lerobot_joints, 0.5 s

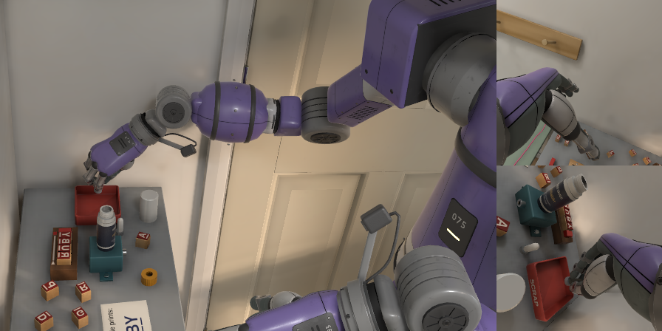R joints -3 38 24 83 50 -46 -59, 376 -565 80, 18 -46 -87, 93 36 0, 4, tips 15 33 125, 24 53 125, 6 51 126, -10 41 60. L joints 27 14 -12 134 25 -87 65, 441 58 356, 26 -71 -65, -95 -31 -5, 96, tips 15 12 123, 21 -106 124, 4 -106 125, -13 -107 122. Torso joints 542. Base. Camera 696 442 884, -45 -69 -57, -88 46 14
{"right_j1.pos": -2.6, "right_j2.pos": 38.3, "right_j3.pos": 24.4, "right_j4.pos": 83.4, "right_j5.pos": 50.0, "right_j6.pos": -46.0, "right_j7.pos": -59.0, "right_grip.pos": 4, "right_thumb_x.pos": 15.4, "right_thumb_y.pos": 33.0, "right_thumb_z.pos": 124.6, "right_index_x.pos": 23.8, "right_index_y.pos": 52.7, "right_index_z.pos": 125.4, "right_middle_x.pos": 5.9, "right_middle_y.pos": 51.4, "right_middle_z.pos": 125.9, "right_ring_x.pos": -10.2, "right_ring_y.pos": 41.3, "right_ring_z.pos": 59.8, "left_j1.pos": 26.9, "left_j2.pos": 13.8, "left_j3.pos": -11.7, "left_j4.pos": 133.6, "left_j5.pos": 24.8, "left_j6.pos": -87.1, "left_j7.pos": 65.0, "left_grip.pos": 100, "left_thumb_x.pos": 15.0, "left_thumb_y.pos": 12.0, "left_thumb_z.pos": 123.1, "left_index_x.pos": 21.1, "left_index_y.pos": -105.6, "left_index_z.pos": 124.2, "left_middle_x.pos": 4.0, "left_middle_y.pos": -106.2, "left_middle_z.pos": 125.3, "left_ring_x.pos": -12.6, "left_ring_y.pos": -106.9, "left_ring_z.pos": 121.5, "t1.pos": 541.6, "forward.pos": 0.0, "left.pos": 0.0, "turn_left.pos": 0.0}

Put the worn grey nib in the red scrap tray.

{"right_j1.pos": 0.4, "right_j2.pos": 36.2, "right_j3.pos": 21.0, "right_j4.pos": 74.4, "right_j5.pos": 50.2, "right_j6.pos": -39.4, "right_j7.pos": -63.0, "right_grip.pos": 0, "right_thumb_x.pos": 15.5, "right_thumb_y.pos": 39.5, "right_thumb_z.pos": 122.9, "right_index_x.pos": 23.7, "right_index_y.pos": 50.8, "right_index_z.pos": 124.3, "right_middle_x.pos": 5.6, "right_middle_y.pos": 46.9, "right_middle_z.pos": 123.9, "right_ring_x.pos": -10.2, "right_ring_y.pos": 41.3, "right_ring_z.pos": 59.0, "left_j1.pos": 26.9, "left_j2.pos": 13.8, "left_j3.pos": -11.7, "left_j4.pos": 133.6, "left_j5.pos": 24.8, "left_j6.pos": -87.0, "left_j7.pos": 65.0, "left_grip.pos": 100, "left_thumb_x.pos": 15.0, "left_thumb_y.pos": 12.0, "left_thumb_z.pos": 123.1, "left_index_x.pos": 21.1, "left_index_y.pos": -105.6, "left_index_z.pos": 124.2, "left_middle_x.pos": 4.0, "left_middle_y.pos": -106.2, "left_middle_z.pos": 125.3, "left_ring_x.pos": -12.6, "left_ring_y.pos": -106.9, "left_ring_z.pos": 121.5, "t1.pos": 541.5, "forward.pos": -0.2, "left.pos": -0.1, "turn_left.pos": 0.0}
